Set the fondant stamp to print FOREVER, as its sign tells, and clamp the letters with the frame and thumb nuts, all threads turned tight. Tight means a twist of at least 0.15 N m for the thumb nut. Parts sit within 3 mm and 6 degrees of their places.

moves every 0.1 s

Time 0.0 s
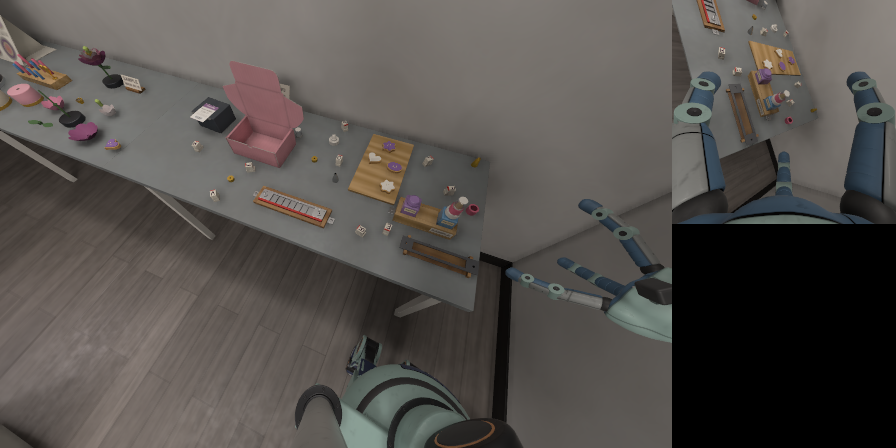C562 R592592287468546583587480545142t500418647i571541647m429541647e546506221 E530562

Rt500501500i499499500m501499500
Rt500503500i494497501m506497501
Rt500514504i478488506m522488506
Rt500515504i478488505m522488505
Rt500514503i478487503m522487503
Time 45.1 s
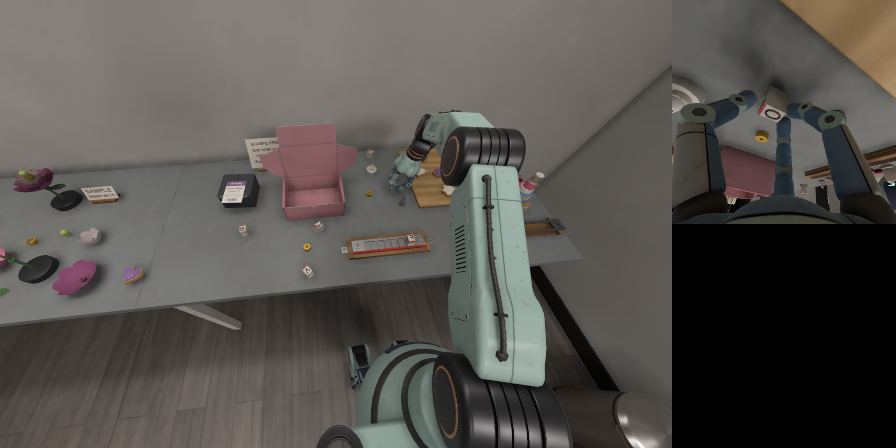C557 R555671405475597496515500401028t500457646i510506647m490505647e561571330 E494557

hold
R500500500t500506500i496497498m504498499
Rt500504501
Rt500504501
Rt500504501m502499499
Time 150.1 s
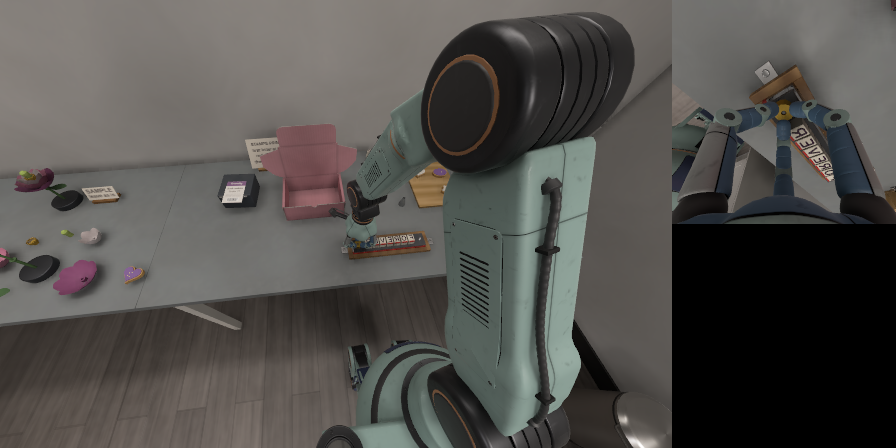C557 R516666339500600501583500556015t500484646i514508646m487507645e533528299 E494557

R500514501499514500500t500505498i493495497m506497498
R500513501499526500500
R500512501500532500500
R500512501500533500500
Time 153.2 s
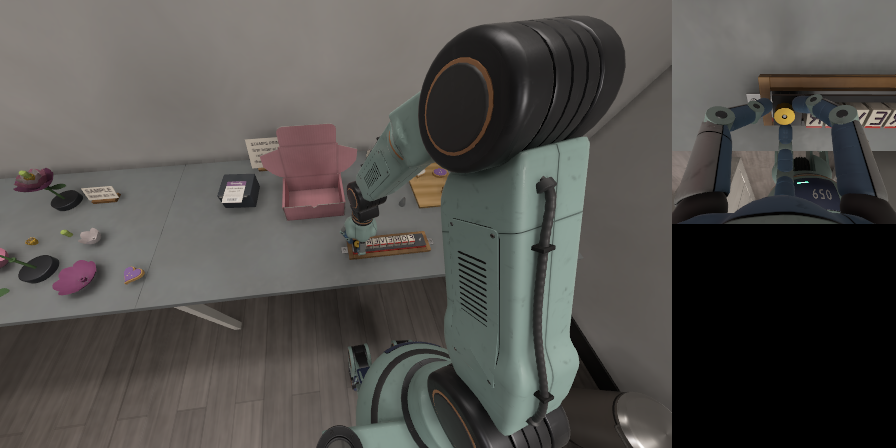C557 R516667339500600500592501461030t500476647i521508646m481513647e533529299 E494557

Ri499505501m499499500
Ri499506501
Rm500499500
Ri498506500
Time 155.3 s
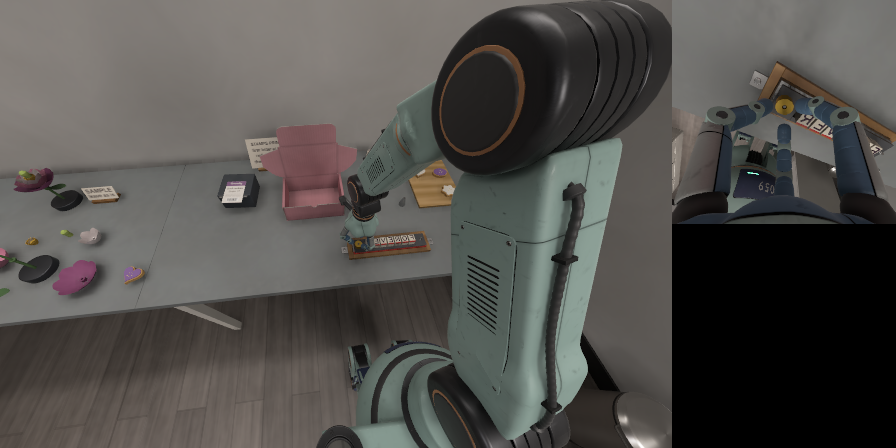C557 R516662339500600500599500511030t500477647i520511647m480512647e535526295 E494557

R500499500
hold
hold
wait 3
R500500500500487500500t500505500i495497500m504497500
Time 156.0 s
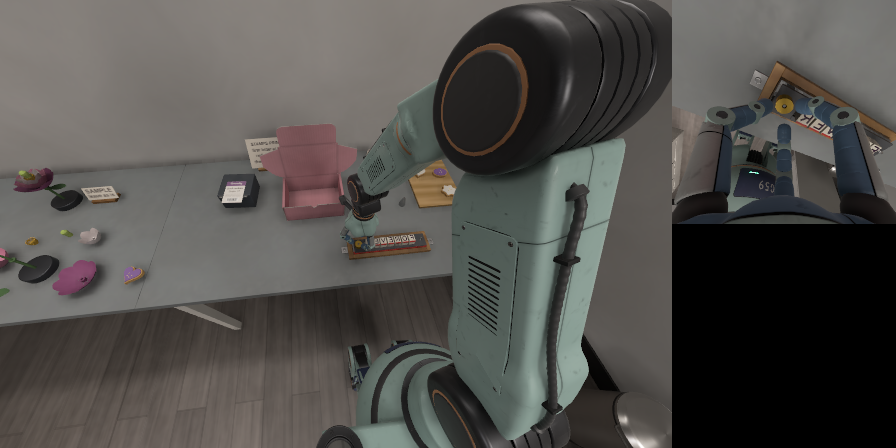C557 R516661339500600500599500511030t500477647i520512647m480512647e535526295 E494557

R500500500500473500500
R500500500500468500500t500505500i495497500m504497500
R500500500500470500500t500501499i498499499m502499499
R500500500500482500500t500509496i489494494m511494495
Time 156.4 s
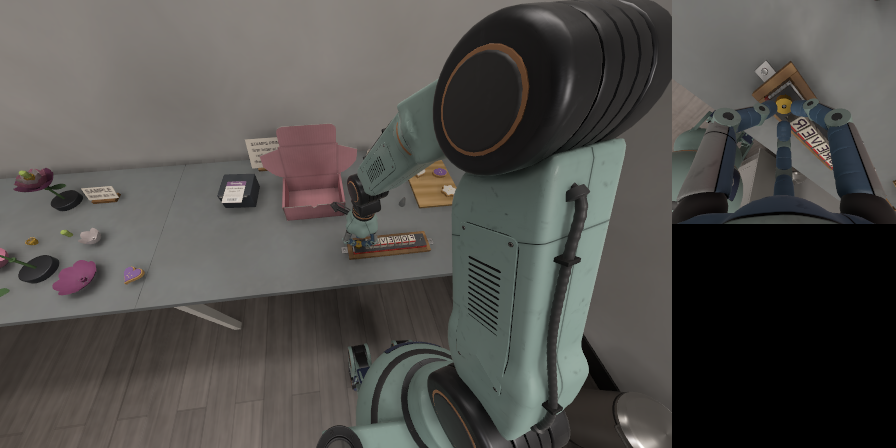C557 R516661339500600500585500552019t500482647i515509647m484509647e535526295 E494557

R500500500500494500500t500502500i498499500m502499500
Rt500507497i490495495m509495495
Rt500514493i482490489m517490489
Rt500498502i504502502m497502502
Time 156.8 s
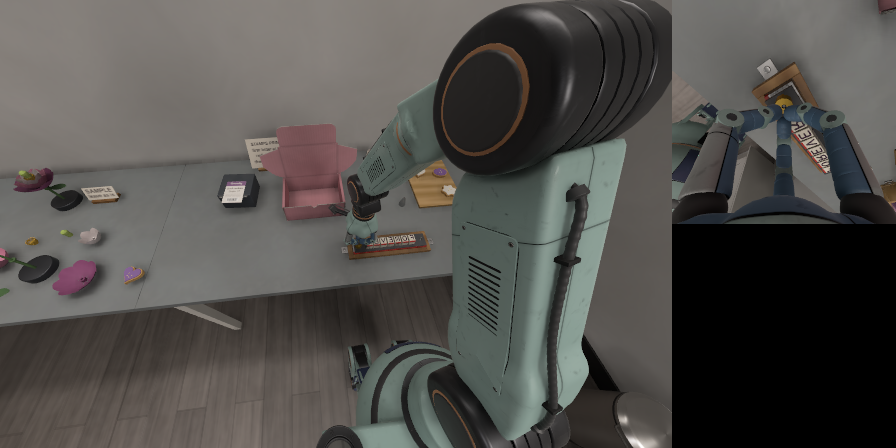C557 R516661339500600500582500557000t500491643i506503642m494503642e535526295 E494557

Rt500493504
hold
hold
hold
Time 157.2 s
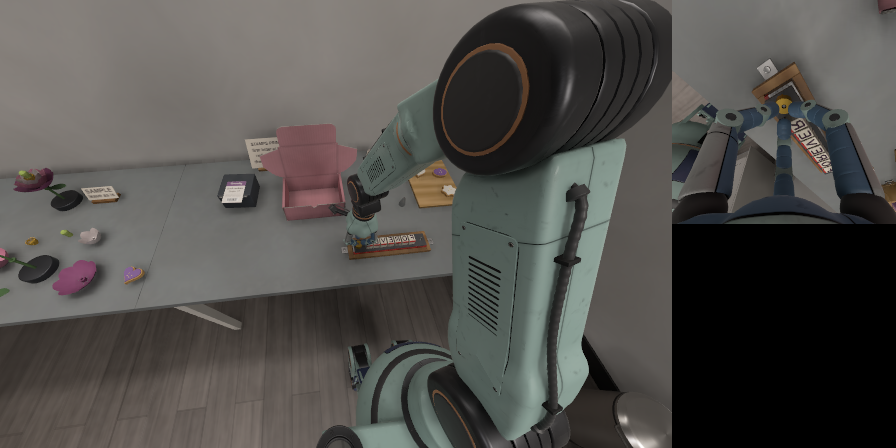C557 R516661339500600500583500556015t500484647i513507646m487508646e535526295 E494557

hold
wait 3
R501504500
R502507500
R501508500
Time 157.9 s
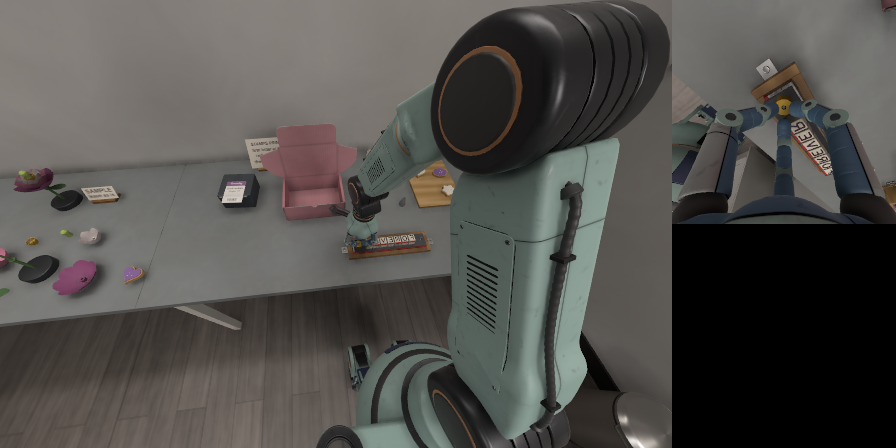C557 R516663339500600500583500556015t500484647i513507646m487508646e535526296 E494557

R501509500
R500510500
R500510500
R500511500
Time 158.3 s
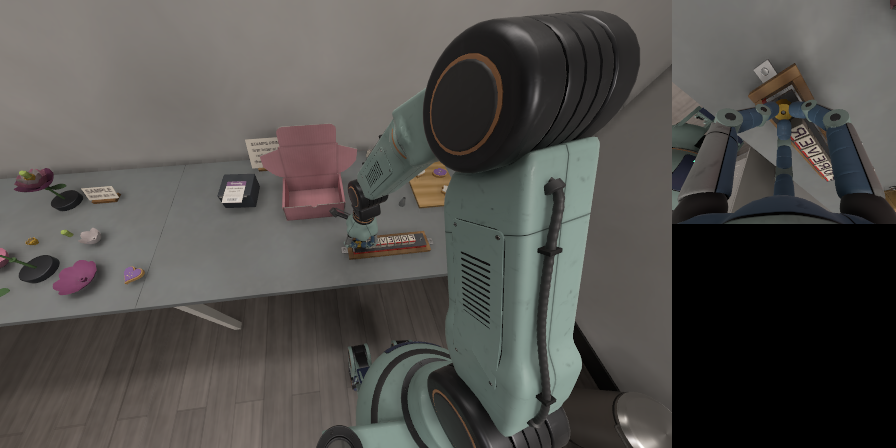C557 R516666339500600501583500556014t500485646i513508646m487508646e534528299 E494557

R500514500499502500500
R500514500499513500500
R500514500500526500500t500505498i494496497m505496498
R500513500500532500500
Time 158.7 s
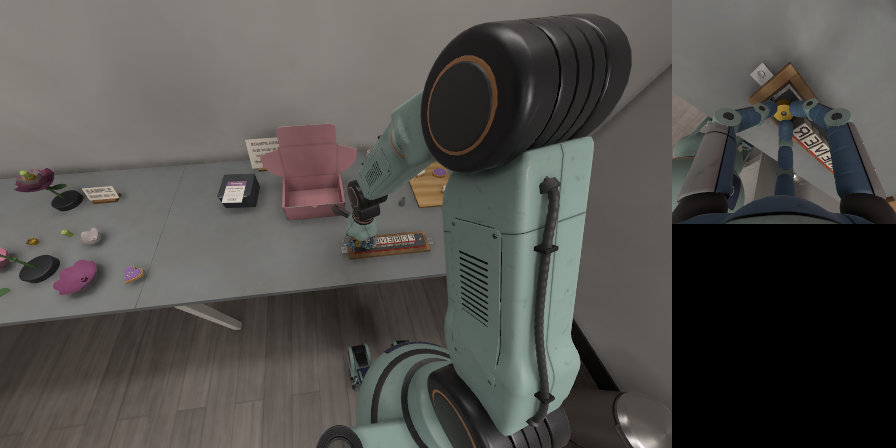C557 R516667339500600500592500540017t500482647i515507646m489510644e533529299 E494557

R500512500500533500500
R499511501500533500500
R499507500500531500500t500510496i489497496m505492497
R500506499500519501500t500510496i489498497m507491497
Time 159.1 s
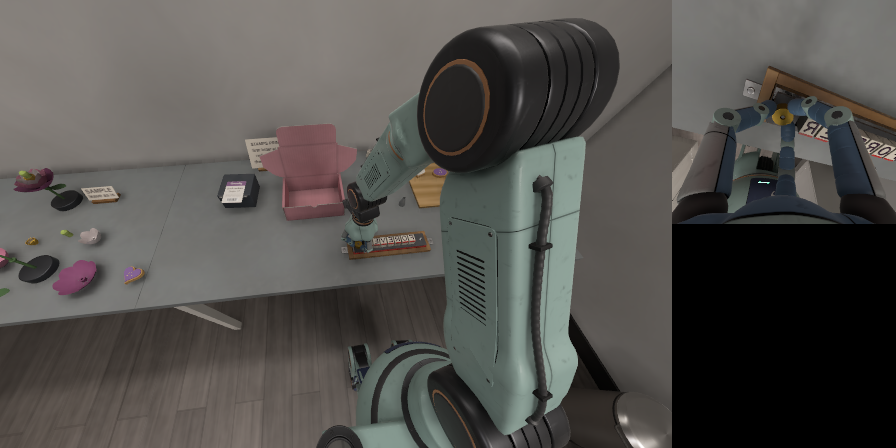C557 R516668339501600500600499498019t500482647i516505645m488513645e533529300 E494557

Rt500511495i487498496m507489496
Ri486498496m507488496
Rt500512495i485498495m508487495
Rt500513494i484498494m509487494
R500502499t500514493i483498493m510486493
R500499500t500515493i482497493m511485493
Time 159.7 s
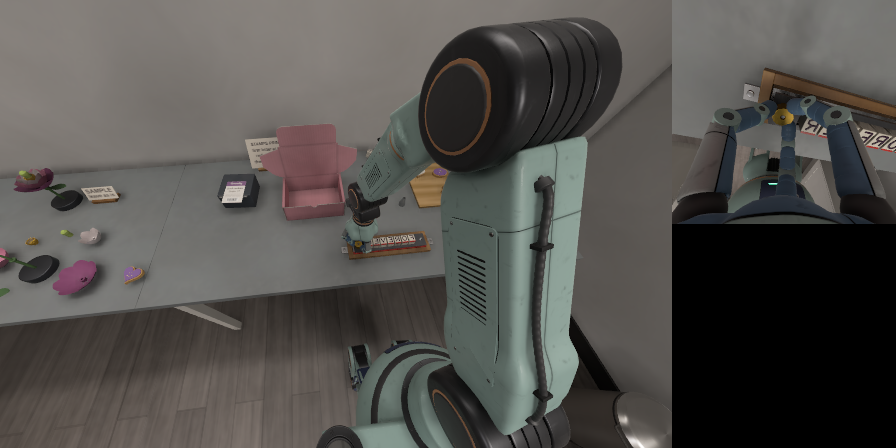C557 R516668339500600500599500487018t500482647i516503645m489513645e533529300 E494557

R500498500i481496492m512484492
R500499500500500500500t500516493i480496491m513484491
Rt500517491i479496489m515483489
Rt500518491i478495488m516482488
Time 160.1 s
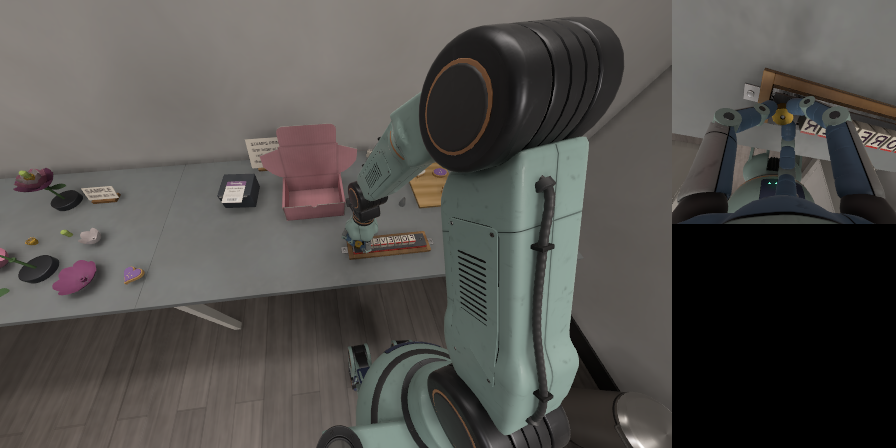C557 R516668339500600500599500487019t500482647i516503646m489514646e534529299 E494557

Rt500514494i484495492m514488492
Rt500505498i494499498m504495498
Rt500499500i501501500m499500500
Rt500497500i503502500m497501500
Rt500495500i504503500m496502500
Rt500495499i503506500m493500500
Rt500498500i502506501m494498501
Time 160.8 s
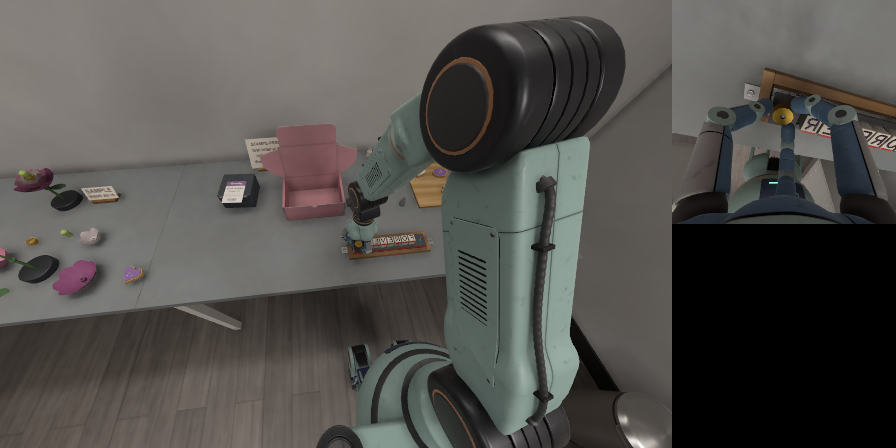C557 R516668339500600500599500487029t500476647i520508646m483515646e534529299 E494557

Rt500500499m496497501
hold
Ri500501500m499499500
Ri500501500m499499500
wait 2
R500500499500489500500
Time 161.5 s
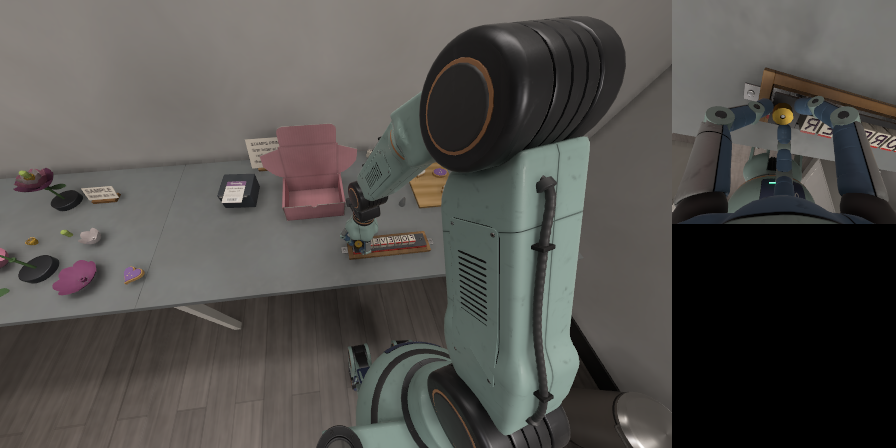C557 R516668339500600500599500487030t500477646i520511646m480512647e534529299 E494557

R500500499500479500500
R500500500500482500500
R500501500500491500500
hold
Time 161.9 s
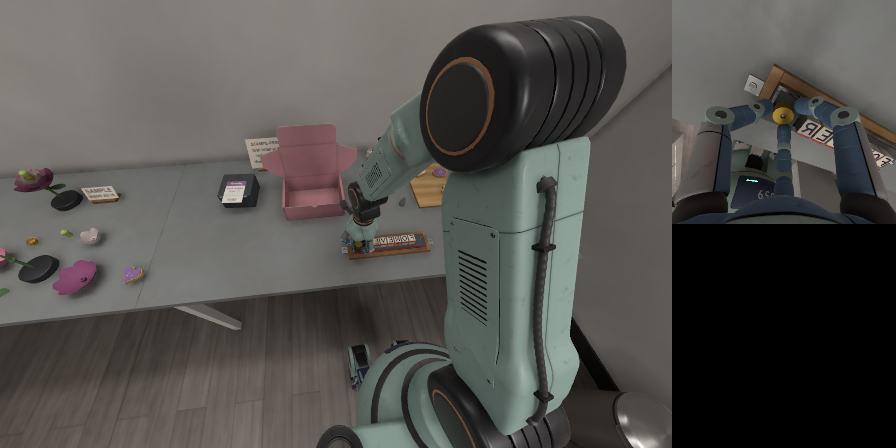C557 R516668339500600500599500511030t500477646i520511646m480511646e534529299 E494557

hold
Ri500501500
R500499500
R500493500
R500487500
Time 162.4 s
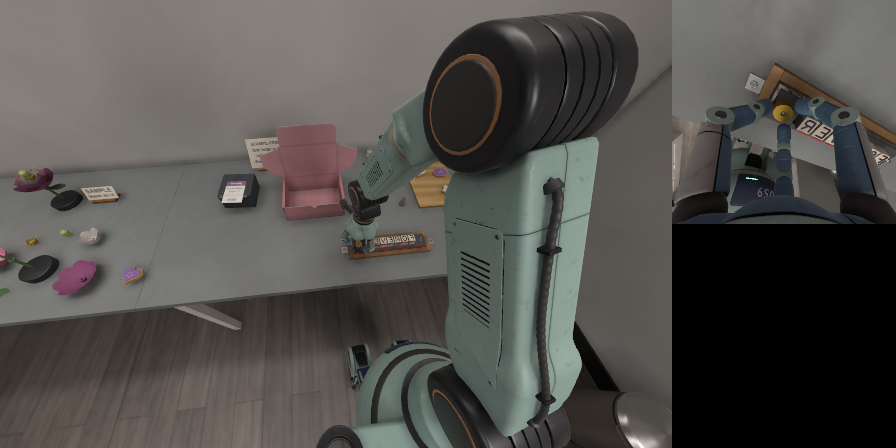C557 R517665339500600500599500511030t500477646i520512646m480511646e534528298 E494557

R500486500
R500489500
R500494500
hold
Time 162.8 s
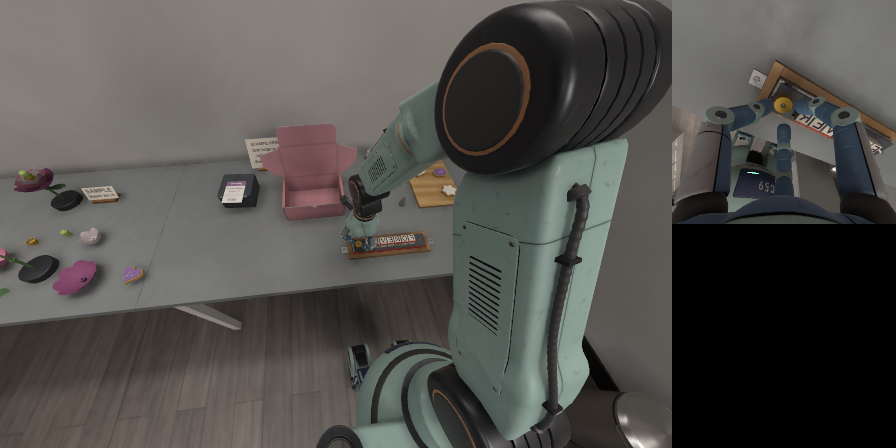C557 R516661339500600500599500511030t500477646i520512646m480511646e535526295 E494557

hold
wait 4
R500500500500486500500t500504500i496498500m504498500
R500500500500472500500
R500500500500468500500t500504500i496497500m504498500
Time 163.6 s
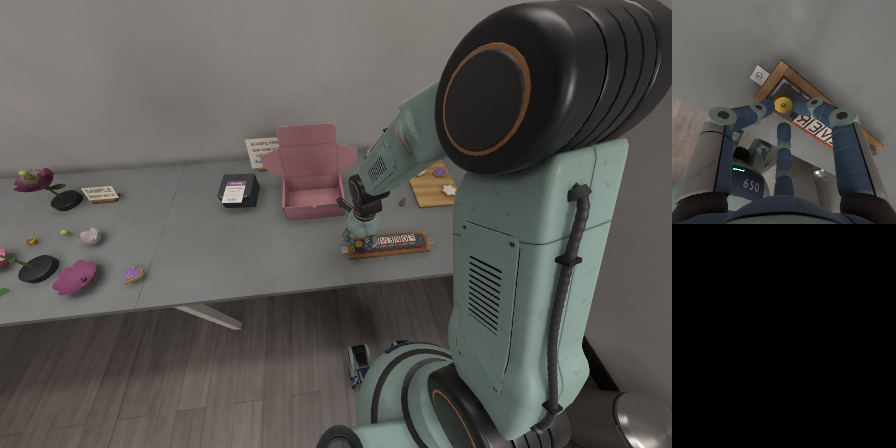C557 R516662339500600500595500531024t500480646i518511647m483510647e535526295 E494557

R500500500499471500500t500504500i496497500m504498500
R500500500499482500500t500503499i496497498m504497498
R500500500500494500500t500512494i484491491m516490491
Rt500504498i494497497m506496497
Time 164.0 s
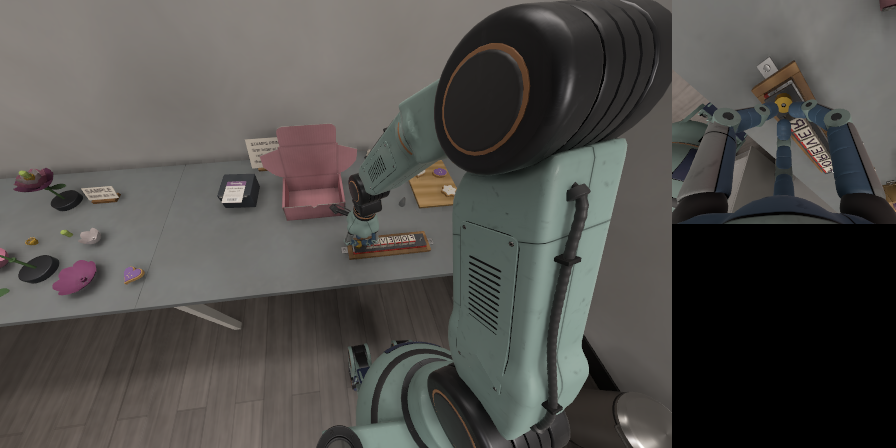C557 R516662339500600500583500556009t500486644i510506644m490506644e535526295 E494557

R500500500500500500500t500511495i486492492m514492492
Rt500495504i507504505m493505505
Rt500501500i497499499m503499499
Rt500495503i506505504m493505504
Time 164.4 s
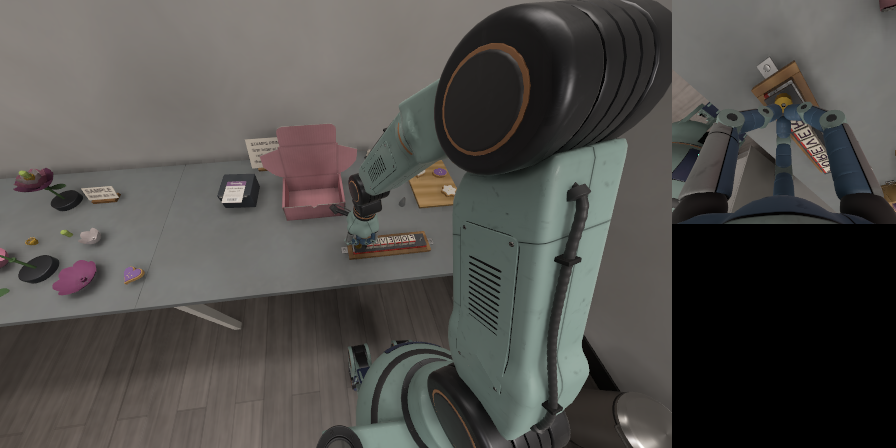C557 R516661339500600500583500556004t500488645i508504644m492504644e535526295 E494557

Rt500496502
hold
Ri503501501
hold
hold
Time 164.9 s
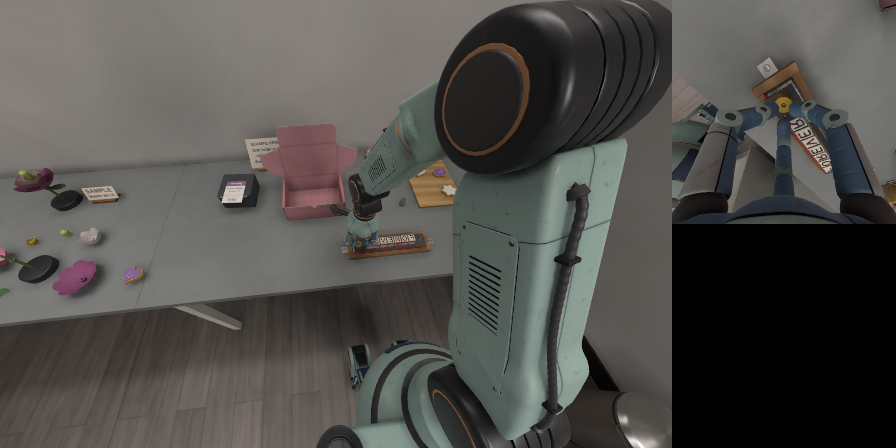C557 R516662339500600500583500556015t500485647i513508646m487508647e535526295 E494557

hold
R500503500
R500507501
R500509501
R500509500
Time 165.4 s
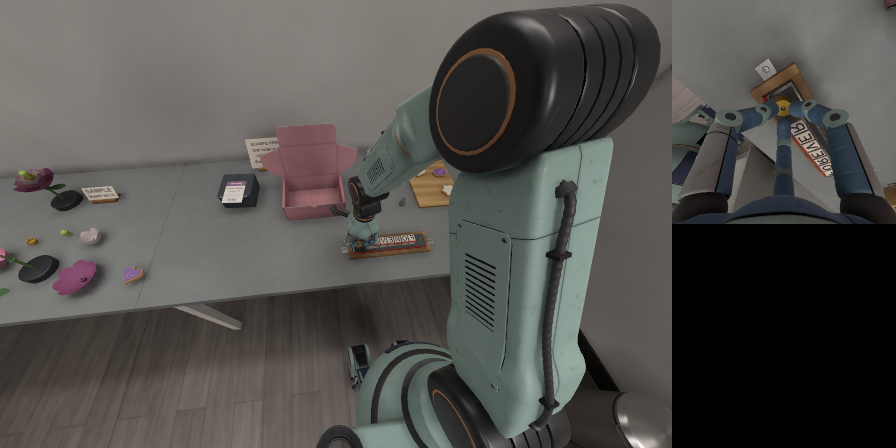C557 R516664339500600500583500556015t500485647i513508646m487508647e534527297 E494557

R500509500
R500510500
R500511500
R500514500500502500500
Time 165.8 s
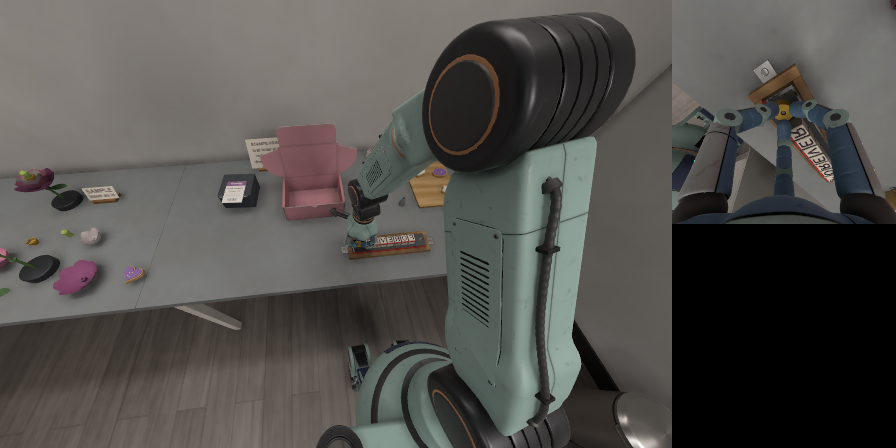C557 R516666340500600500583500556014t500485646i513508646m487508646e534528299 E494557

R500514500500513500500i499500500
R501514500500526500500t500504498i493496497m505496498
R501514500500531500500
R500513500500532500500
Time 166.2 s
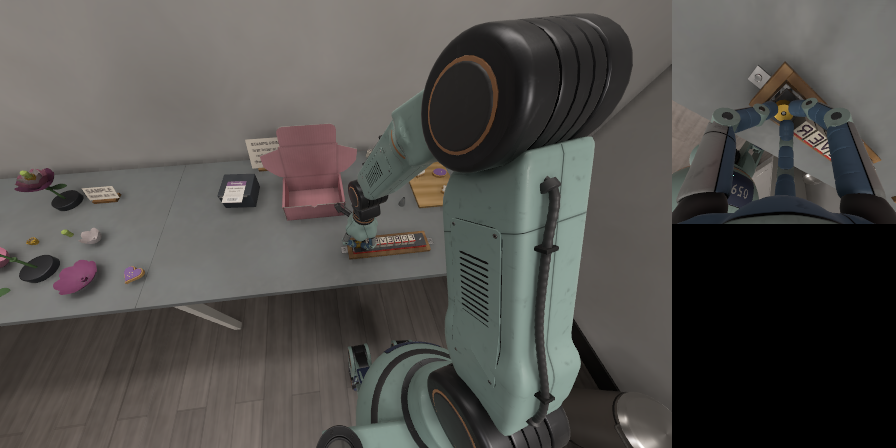C557 R516666339500600500596500528015t500484645i515506646m490510644e534529299 E494557

R500512500500533500500m503494499
R500512501500531500500
R500512501499520499500
R501512500t500506499
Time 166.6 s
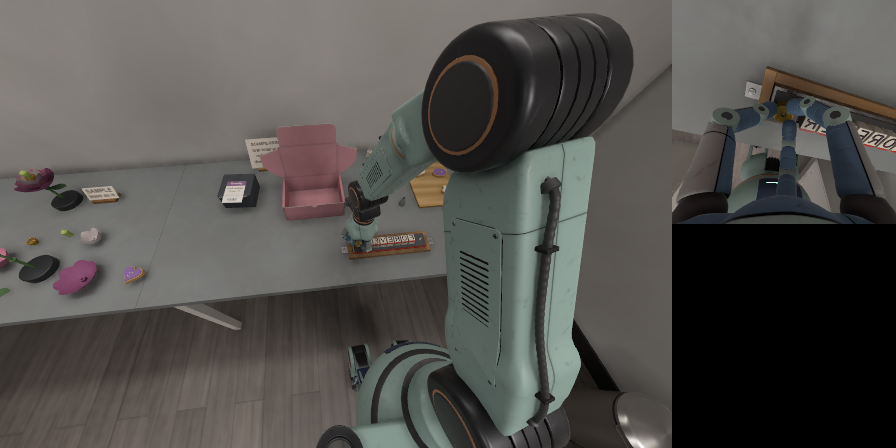C557 R516667339500600501599500488016t500483646i515503645m491513644e534529299 E494557

hold
hold
R500504499
R500496499t500509496i491500497m504489497
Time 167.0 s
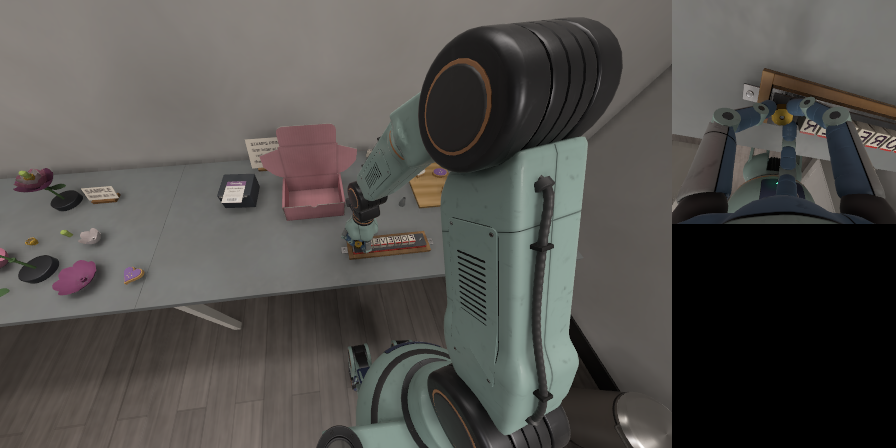C557 R517668339500600500599500487018t500481647i515504646m489514646e534529299 E494557

R500496499t500510496i489498496m506488496
Rt500511495i488498495m508488495
R500498500t500512495i488497495m509487494
Rt500513494i487497494m510486493
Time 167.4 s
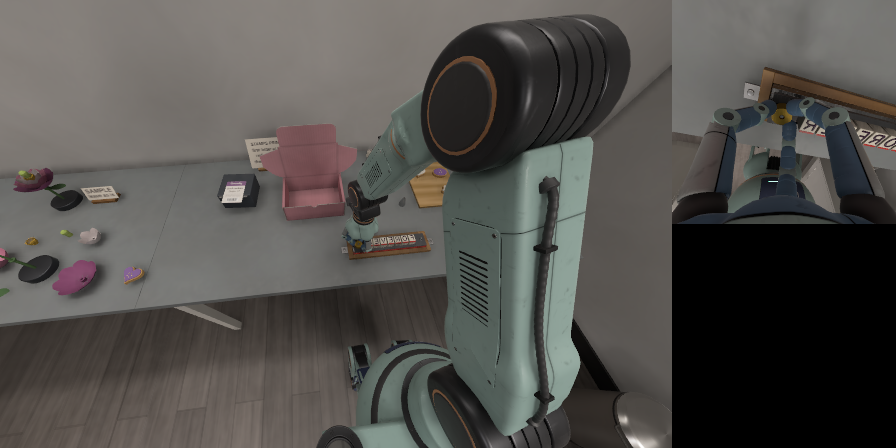C557 R517667339500600500599500487018t500482647i514504646m489514646e534529299 E494557

Rt500514494i486496493m511486492
R500499499t500508497i492498497m507492496
Rt500501500i499500500m500499500
Rt500498500i502501500m498501500
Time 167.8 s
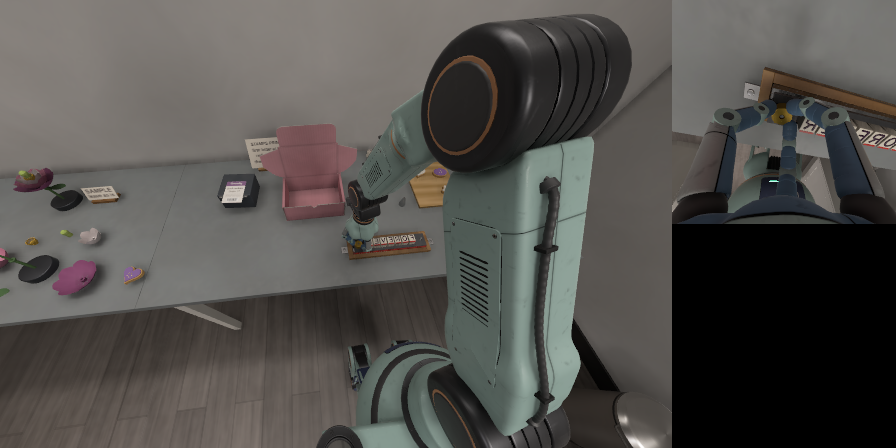C557 R517667339500600500599500487018t500481648i514503646m490515646e534529299 E494557

Rt500496500i503502500m496502500
Rt500495499i505505499m494501500
Rt500497499i504506500m493498500
Rt500499499m495497500
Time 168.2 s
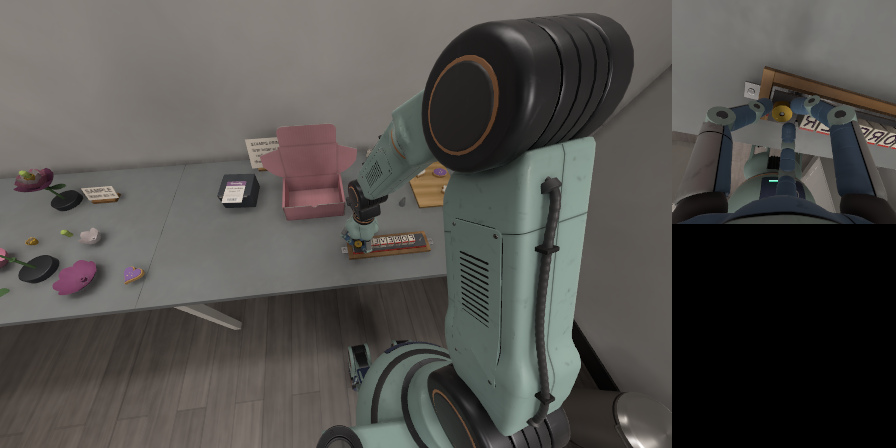C557 R517666339500600500599500487027t500476647i519507646m485516646e534528299 E494557

Ri501503501m497497501
Rt500501500
Ri500501500m499499500
Rm499499500
hold
Ri500501500
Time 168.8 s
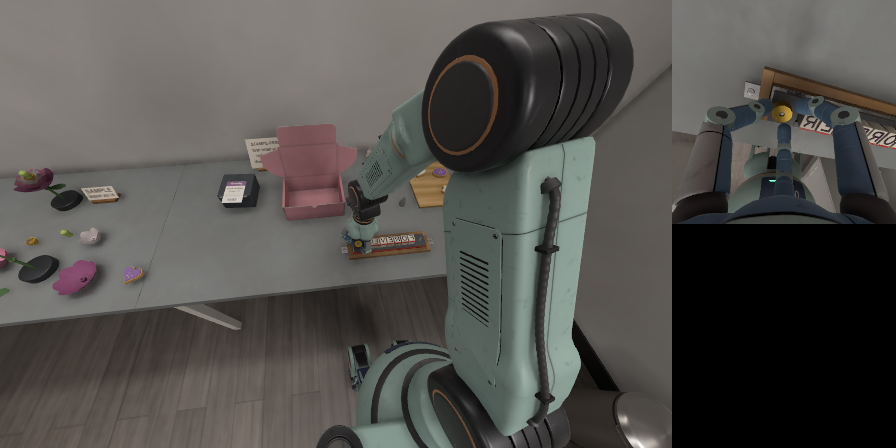C557 R517666339500600500599500487030t500477647i520511646m480512647e534528299 E494557

R500500500500494500500
R500500499500484500500
R500500499500481500500
R500501500500487500500
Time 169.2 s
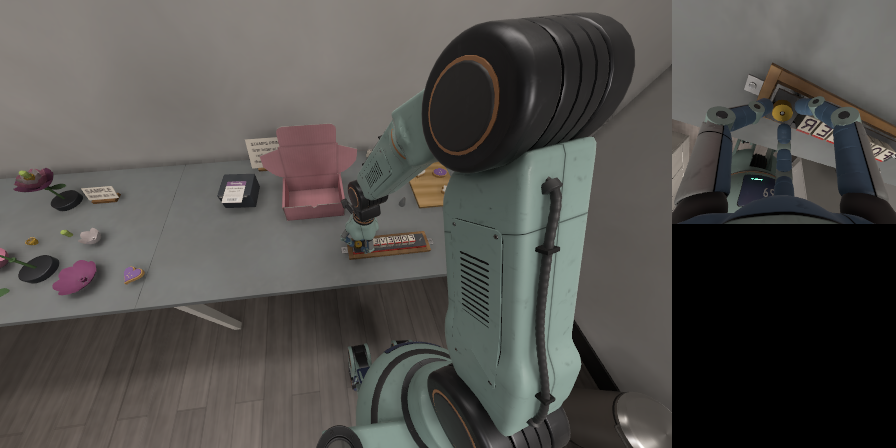C557 R517666339500600500600500507030t500477647i520512646m480512647e534528299 E494557

R500501500500493500500
hold
hold
hold
R500499500
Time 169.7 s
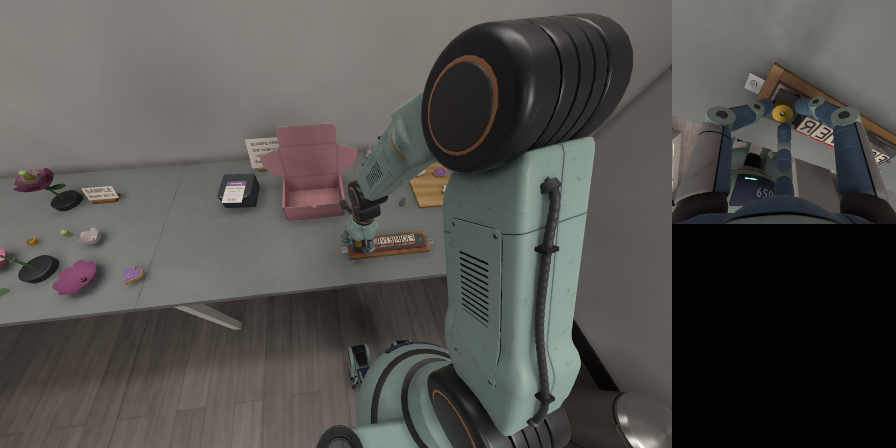C557 R517667339500600500599500511030t500477647i520512646m480512647e534528299 E494557

R500494500
R500490500
R500489500
R500490500
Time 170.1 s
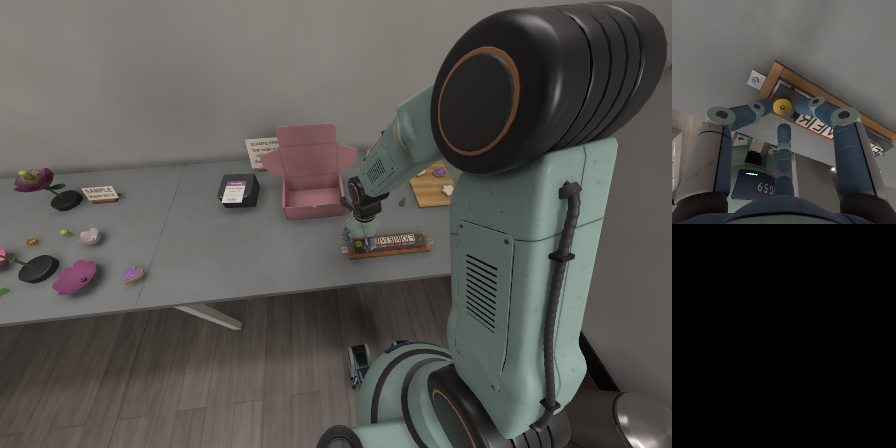C557 R517662339500600500599500511030t500477647i520512646m480512647e535526296 E494557

R500494500
hold
hold
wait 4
R500500500500487500500t500505500i496498501m505497500
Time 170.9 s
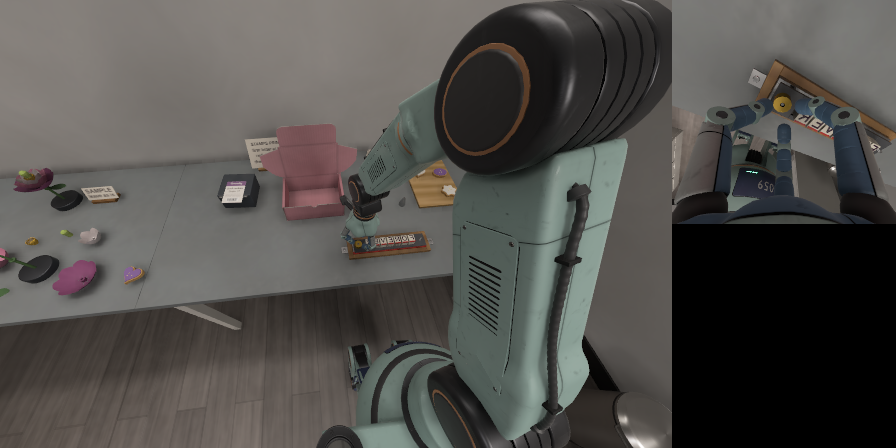C557 R517661339500600500599500511030t500477647i520512646m480512647e535526295 E494557

R500500500500473500500
R500500500500468500500t500506500i496497500m505497500
R500500500500470500500t500505500i495497500m504497500
R500500500499482500500t500508497i489494495m510494495
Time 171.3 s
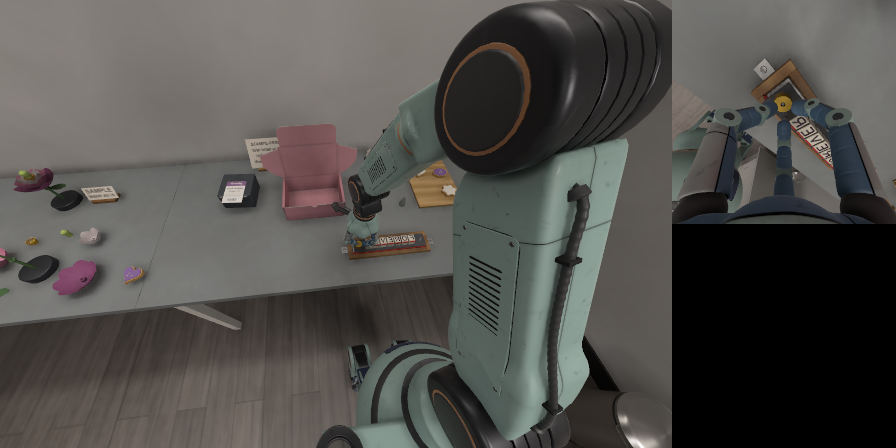C557 R517661339500600500585499552018t500484647i516509647m485509647e535525295 E494557

R499500500499494500500t500502500i497498500m502499500
hold
R500500500
hold
hold
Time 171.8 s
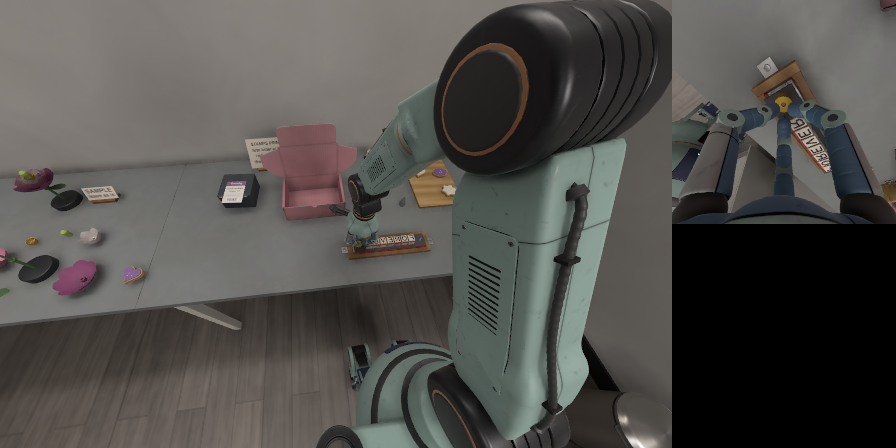C557 R516661339500600500582500557012t500486647i512507647m488507647e535526295 E494557

hold
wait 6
R500504500
R499507501
R499508501
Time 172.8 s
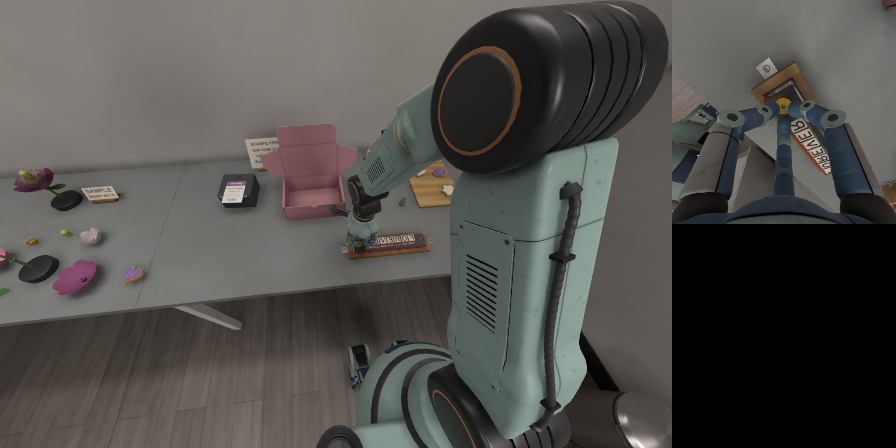C557 R516663339500600500583500556012t500486647i512507647m488507647e534527296 E494557

R500509500
R500510500
R500510500
R500513499
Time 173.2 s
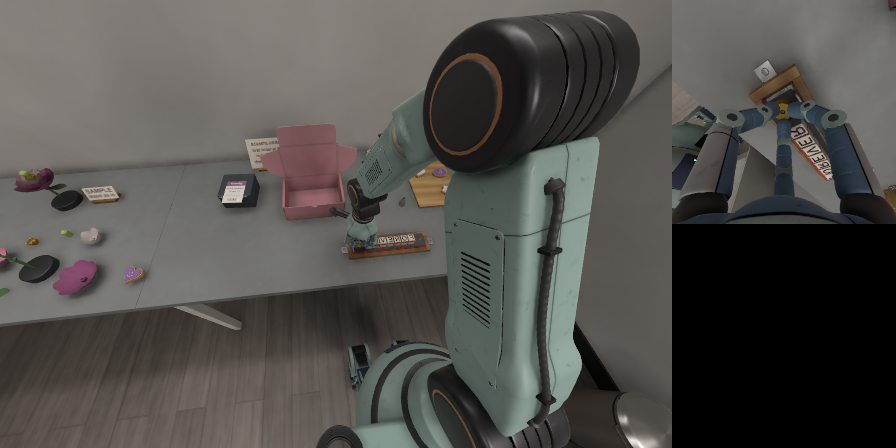C557 R516665340500600500582500557012t500486646i512507646m487507647e534528299 E494557

R500516499500500500500i501501501
R500516499
Ri501500501m501499500
R501516500t500503499i495497498m507495497
Rt500508496i489493494m513492493
Rt500513493i483489490m519488488
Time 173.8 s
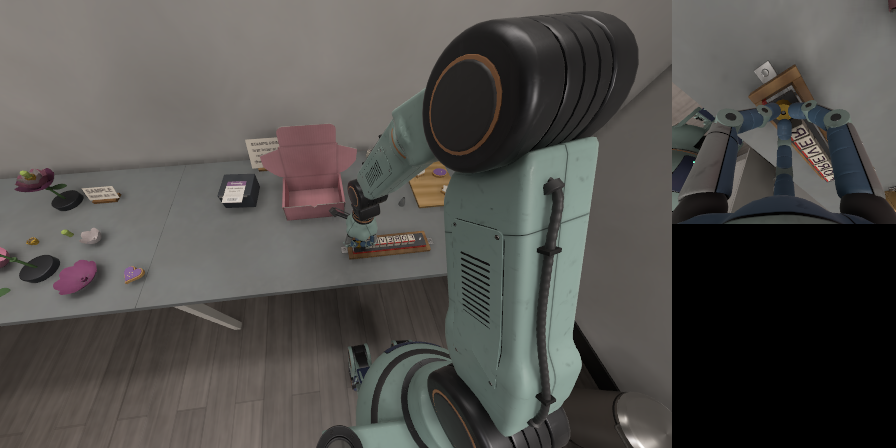C557 R516666340500600501582500557011t500488644i512507645m488508645e534528299 E494557

Rt500519490i477486484m525485483
R500515500499502500500t500523487i471483479m530482477
R500515500499512500500t500524486i470483477m531481475
R500515500499520499500m531481475
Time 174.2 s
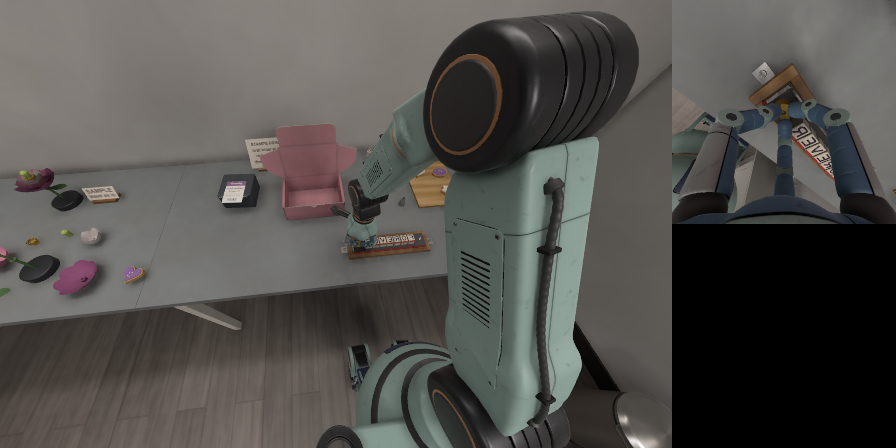C557 R516666340499600501589500546011t500488644i513506644m489508645e534528299 E494557

R500515500499515499500t500523486
Ri470484478m529481476
hold
Rt500522487i470485479m528482477
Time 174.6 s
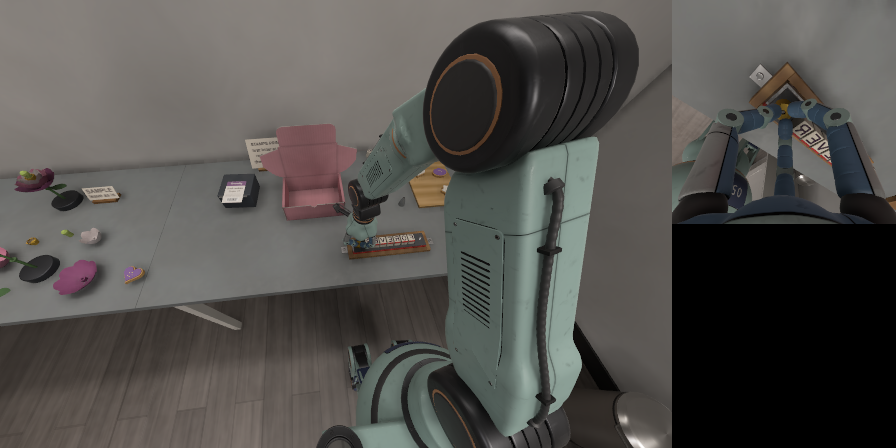C557 R516666340499600501592500539011t500488644i513506644m489508645e534528299 E494557

R499515500499503499500
R499515500499513499500
R500515500499521500500
R500515500499516500500
